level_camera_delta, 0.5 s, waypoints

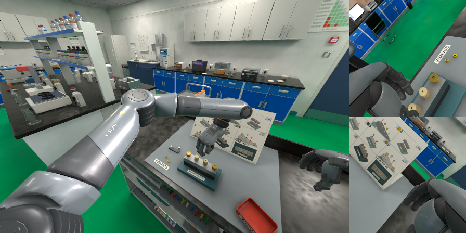R 445 360 222, 0 100 0, 40 0 92, 57, tips 17 10 124, 27 83 125, 6 84 125, -16 84 121. L 145 416 389, 8 100 5, 82 -10 57, 28, tips 17 -25 123, 26 -69 125, 6 -69 124, -13 -40 67. Base. Camera 584, 0 52 85, 100 0 0

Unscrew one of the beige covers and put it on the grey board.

R499500500t500500500i500500500m500500500r500500500 L499541478500503500501t500500500i500500500m500500500r500500500 B500500500
